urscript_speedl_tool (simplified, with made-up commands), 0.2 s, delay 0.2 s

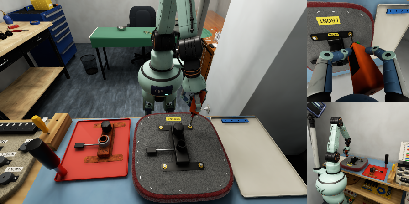R 194 447 464, 25 96 -13, 84 -29 -47, 40, tips 0 -25 145, 25 15 146, -26 15 146. Base. Camera 679, 1 68 73, 100 -1 0

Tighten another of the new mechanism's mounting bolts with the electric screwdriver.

speedl(in_tool([0.000, -0.009, 0.023, 0.00, 0.00, 0.00]), a=5)
rq_move(210)
set_thumb([0.000, 0.000, 0.000])
set_index([0.004, 0.000, 0.005])
set_middle([-0.005, 0.003, 0.005])
set_base([0.000, 0.000, 0.00])
